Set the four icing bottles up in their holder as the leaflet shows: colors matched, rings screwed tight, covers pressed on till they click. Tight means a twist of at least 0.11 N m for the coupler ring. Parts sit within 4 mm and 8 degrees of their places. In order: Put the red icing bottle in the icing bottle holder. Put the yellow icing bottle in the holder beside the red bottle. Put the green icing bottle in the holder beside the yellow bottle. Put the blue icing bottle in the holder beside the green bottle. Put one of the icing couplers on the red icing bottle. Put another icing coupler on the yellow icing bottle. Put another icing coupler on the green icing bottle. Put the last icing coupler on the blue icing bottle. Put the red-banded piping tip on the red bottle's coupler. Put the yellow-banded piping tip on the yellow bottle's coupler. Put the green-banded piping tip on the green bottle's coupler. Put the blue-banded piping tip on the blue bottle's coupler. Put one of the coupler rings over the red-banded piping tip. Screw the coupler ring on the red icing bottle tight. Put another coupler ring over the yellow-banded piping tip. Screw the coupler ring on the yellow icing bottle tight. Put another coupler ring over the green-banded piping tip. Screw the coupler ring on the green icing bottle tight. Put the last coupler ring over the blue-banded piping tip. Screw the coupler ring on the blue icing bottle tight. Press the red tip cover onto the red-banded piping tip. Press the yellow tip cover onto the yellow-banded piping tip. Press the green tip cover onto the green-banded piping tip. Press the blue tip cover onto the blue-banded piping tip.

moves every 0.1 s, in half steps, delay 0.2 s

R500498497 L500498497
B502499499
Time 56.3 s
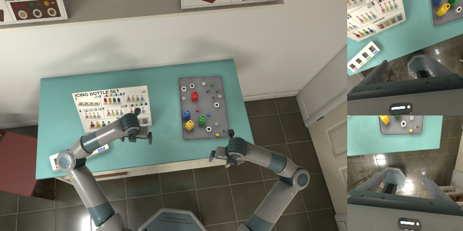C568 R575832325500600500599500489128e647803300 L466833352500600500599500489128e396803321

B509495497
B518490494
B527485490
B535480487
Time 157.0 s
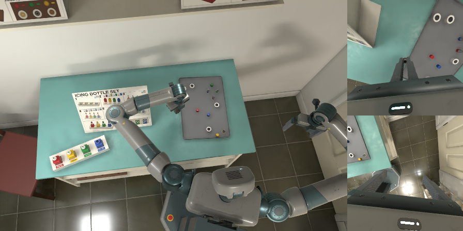C568 R674832362500600500596500472128e725791300 L517881411500600501582499557013e440825383

L368488443
L368488443
L367488444
L368488446
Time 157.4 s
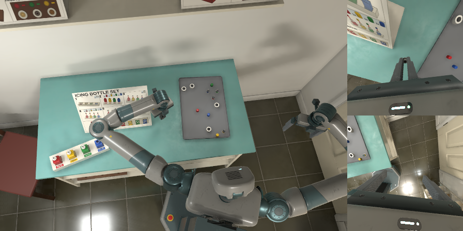C568 R674832362500600500596500472128e725791300 L492879400501600500582499557013e419821357

L366488447
L366488447
L366488450e463478363
L366488450e475486372
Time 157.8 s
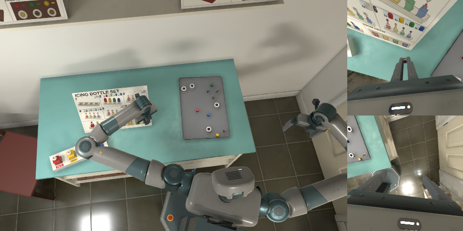C568 R674832362500600500596500472128e725791300 L472877392501600500582499557013e410817338

L367488452
L365490453
L365490453
L364490454
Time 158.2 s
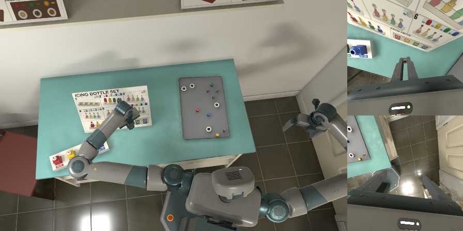C568 R674832362500600500596500472128e725791300 L449876385501600500582499557013e404814315

L364488454e503494413
L363488457
L365488458
L374494461
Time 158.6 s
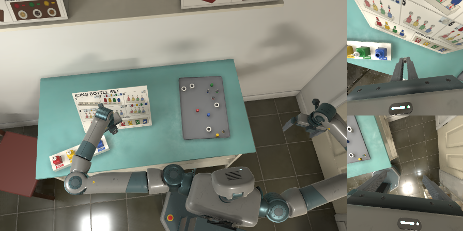C568 R674832362500600500596500472128e725791300 L423874376501600500582499557013e404812293

L388500466e505496466
L417508475e503502480
L446514485e502504489
L474512492e500502497
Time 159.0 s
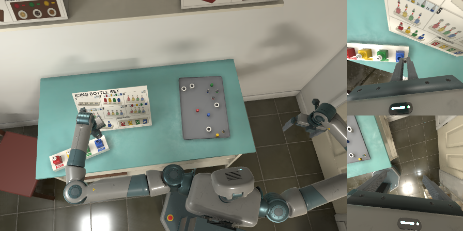C568 R674832362500600500596500472128e725791300 L405874371501600500582499557013e405811287

Le500502500
hold
hold
hold
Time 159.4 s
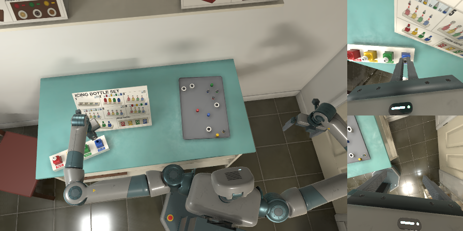C568 R674832362500600500596500472128e725792300 L400876370500600500582500557013e405811285

hold
L503498498
L505498496
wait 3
L507508490
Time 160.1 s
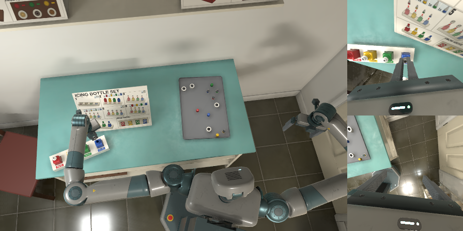C568 R674832362500600500596500472128e725792300 L400876370500600500582500557013e405811285

L513518483
L514524482
L512522486
L507518490
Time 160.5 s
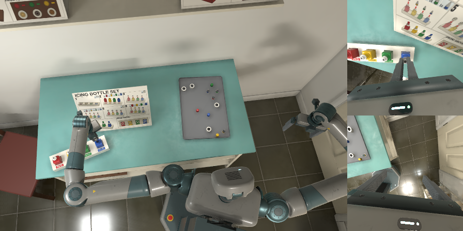C568 R674832362500600500596500472128e725792300 L401878368500600500582500558013e406811284

L504518495
L502518496
L500516497
L500510497
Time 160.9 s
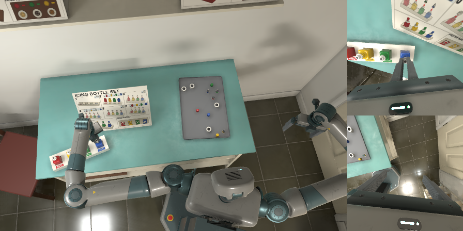C568 R674832362500600500596500472128e725792300 L402882367500600500582500557013e406811282

hold
hold
hold
L502500499500500500514
hold
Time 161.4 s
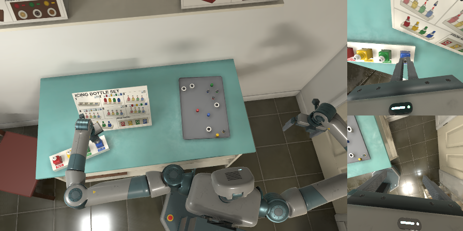C568 R674832362500600500596500472128e725792300 L402884367500600500582500557013e406812282

hold
L500498497
L500488497
L502472496
L513456500e499500506
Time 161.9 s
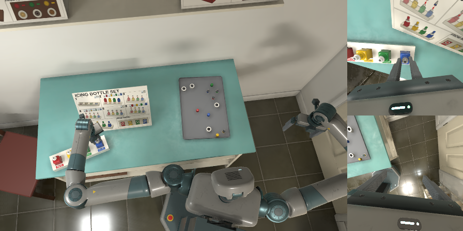C568 R674832362500600500596500472128e725792300 L402884367500600500582500557027e406812282

L532446506
L566452518500500500504
L603468528
L635488537e491506562
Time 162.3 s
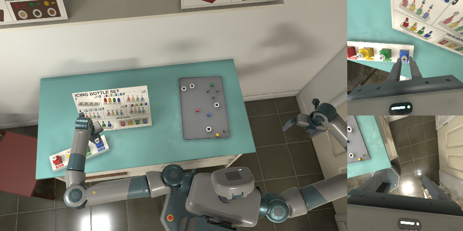C568 R674832362500600500596500472128e725791300 L404878367500600500582500557027e406811282

L651502543
L657510548
L657514551
L657516551
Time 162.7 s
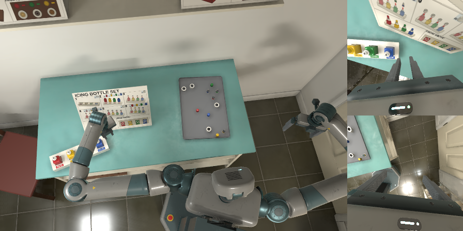C568 R674832362500600500596500472128e725791300 L424875373499600500582501558031e405811291

L655516552
L656516553
L656514556
L654516557
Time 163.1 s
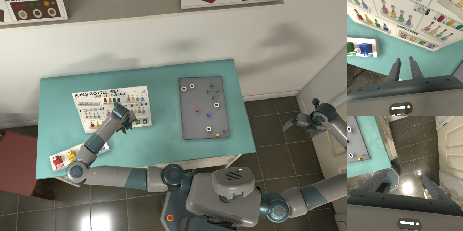C568 R674832362500600500596500472128e725791300 L453878383499600500582501558031e405814318

L656516559
L654516560
L652516561
L652514564e596530660
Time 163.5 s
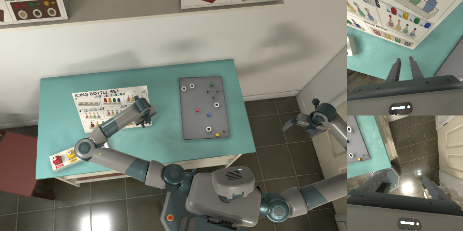C568 R674832362500600500596500472128e725791300 L480881394499600500582501558031e414819347

L650514565e606524650
L650514568
L648514569
L647516571
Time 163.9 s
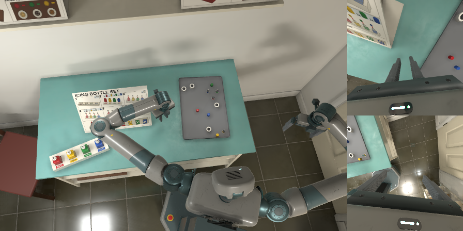C568 R674832362500600500596500472128e725791300 L502884404500600499582501558031e426823368

L645516572
L645516572
L645516575
L644516577
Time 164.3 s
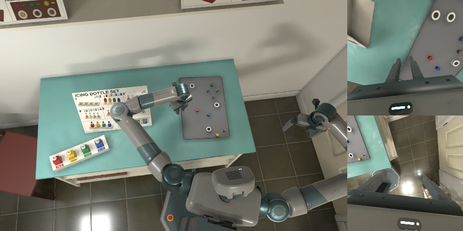C568 R674832362500600500596500472128e725791300 L530887417500600499582501558031e454828392

L641516580e649504564
L639516581e652502554
L635514582
L626516576
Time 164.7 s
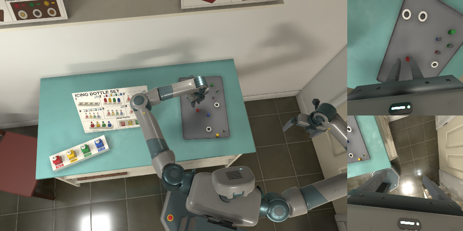C568 R674832362500600500596500472128e725791300 L552889429500600499582501558031e472830402

L607518567
L579522553
L549524536
L525522521
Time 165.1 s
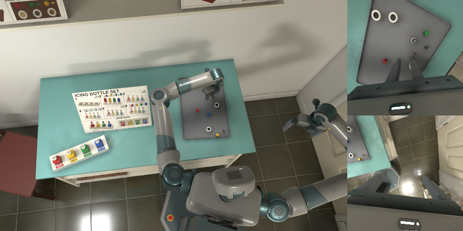C568 R674832362500600500596500472128e725791300 L575892442500600498582501558031e497830408

hold
hold
hold
hold
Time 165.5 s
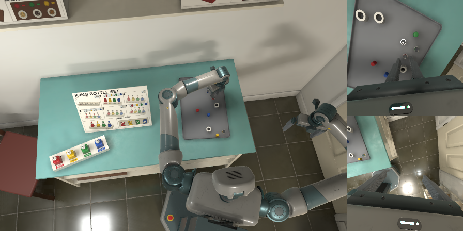C568 R674832362500600500596500472128e725791300 L582896447500600499582501558031e505832409

hold
hold
L494498499
hold
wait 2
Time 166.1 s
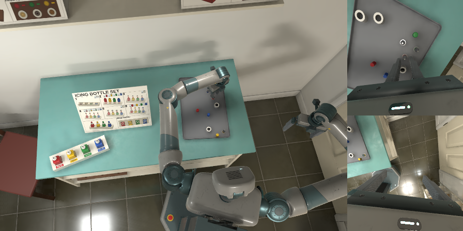C568 R674832362500600500596500472128e725792300 L582896447500600500582500558031e505832409

hold
L498514497
L498530497
L498546497
L498550497
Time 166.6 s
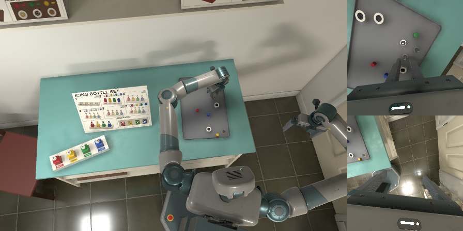C568 R674832362500600500596500472128e725792300 L581897447500600500582500558031e505832409

L498544497
L499530498
L499516498
hold
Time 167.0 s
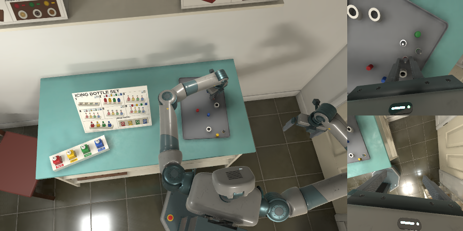C568 R674832362500600500596500472128e725792300 L581905447500600500582500558031e505836408

hold
L499498498500500500469
hold
hold
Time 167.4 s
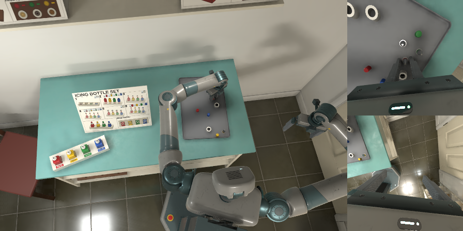C568 R674832362500600500596500472128e725791300 L581907447500600500582500558031e505837408

hold
L496494498
L496482498
L494464495
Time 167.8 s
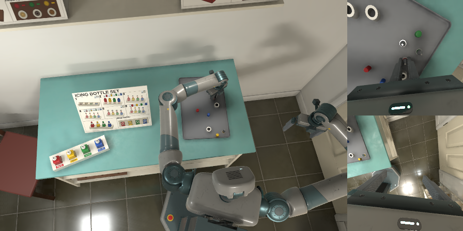C568 R674832362500600500596500472128e725792300 L581907447500600500582500558017e505837408

L477446482
L455438466500498500500
L425444449500496500500
L404456434500494500500
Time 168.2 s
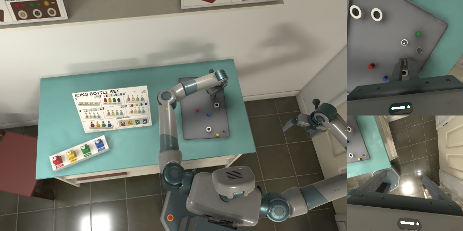C568 R674832362500600500596500472128e725791300 L580901445500600500582500558017e504835408

L390470425497492500500
L384480421497492500500
L382486421497490500500
L382488421498490501500
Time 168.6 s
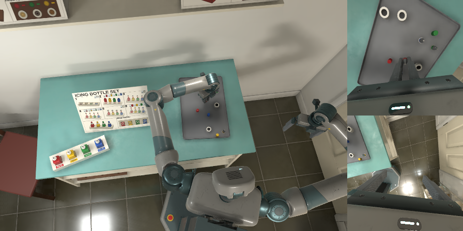C568 R674832362500600500596500472128e725792300 L562894433500600501579499561017e481832404

L382486421498490501500
L380484422497490502500
L380486425496490501500
L378486426497490500500
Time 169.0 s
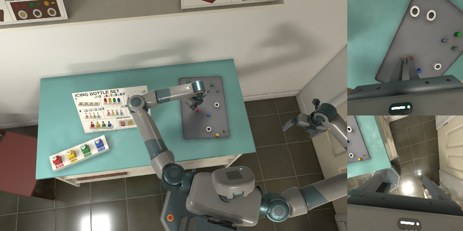C568 R674832362500600500596500472128e725792300 L544892422500600501576499565017e465831398

L378486426497490500500
L378486429498490501500
L378486429498490501500
L377486432498490501500
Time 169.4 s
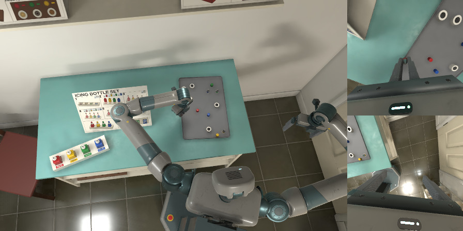C568 R674832362500600500596500472128e725792300 L521889408501600501572499570017e440829382

L377486432498490501500
L377486434498490501500
L377486434498490501500
L375484436498490501500
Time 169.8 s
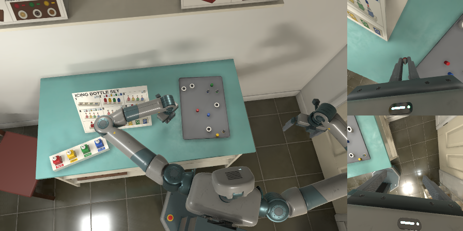C568 R674832362500600500596500472128e725792300 L503887398500600501568499573017e427826368

L376484437498490501500
L375484438498490501500
L376486440500490500500
L374486441500490500500e462464344
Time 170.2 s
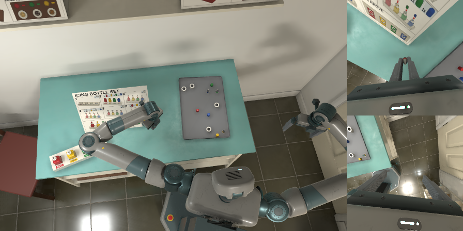C568 R674832362500600500596500472128e725792300 L479885387500600500563500578017e410818338

L374486444500490500500e474470350
L372484445498488501500e483474356
L372484445500488503500e493478366
L371484446500490503500e499482371
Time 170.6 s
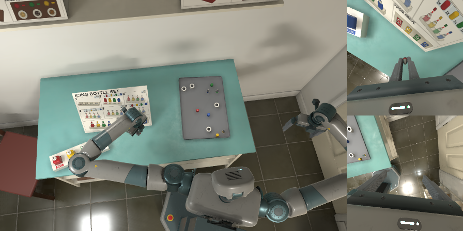C568 R674832362500600500596500472128e725792300 L460883378501600500559499581017e405813317

L372484448501490502500
L372486451500490500500
L372486451498490501500
L370486452500490503500e514490422
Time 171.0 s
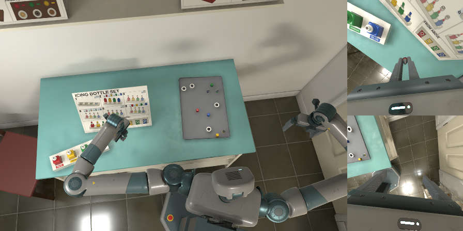C568 R674832362500600500596500472128e725791300 L436880369501600500553499585017e405809289

L370484452500490503500e514494432
L369484455501490502500e513500440
L369484455501490502500e512496456
L369486458500490503500e509498466
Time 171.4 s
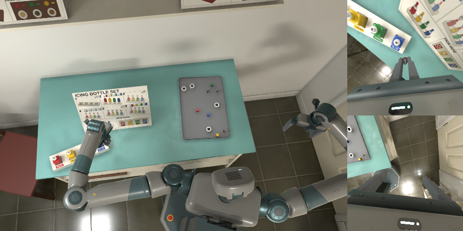C568 R674832362500600500596500472128e725792300 L416878362501600500549500587017e407808279

L367486459500490503500
L367484462500490503500
L367484462500490503500
L365484463500490503500e497500510
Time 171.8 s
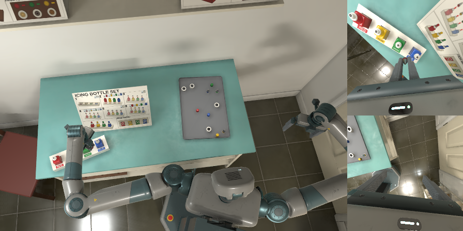C568 R674832362500600500596500472128e725792300 L391876355501600500543499590017e409807272

L367484464500490503500e494504519
L366486467500490503500e491504532
L366486467500492503500e488500544
L367486469500492503500e486500555
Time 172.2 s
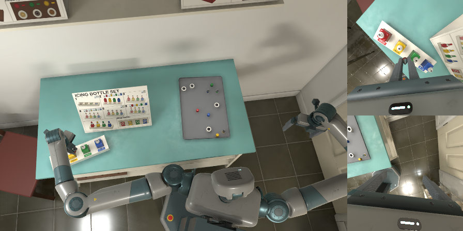C568 R674832362500600500596500472128e725792300 L371874349501600500538499592017e408807273

L377490472e487502560
L392496478e489504563
L421506484e491510552
L448514491e495512536
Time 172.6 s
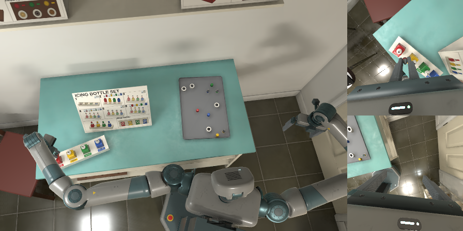C568 R673832362500600500596500472128e725791300 L347872344502600500534499594017e406808284

L474512495e497510520
Le498502511
hold
hold
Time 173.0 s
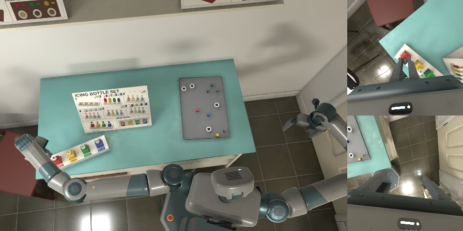C568 R674832362500600500596500472128e725791300 L340875343501600500534500594017e405810288

hold
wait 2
L504498499
hold
hold
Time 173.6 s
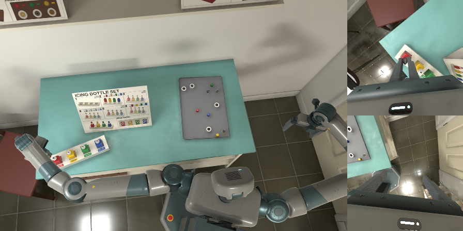C568 R674832362500600500596500472128e725792300 L340875343500600500534500594017e405809288

hold
L514508495
L521518492
L523524491
L520524493
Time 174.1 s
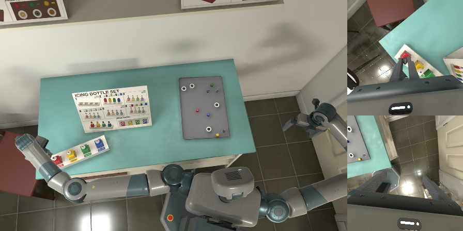C568 R674832362500600500596500472128e725792300 L340875343500600500534500594017e405809288

L514522495
L506520498
L502520499
L500518497
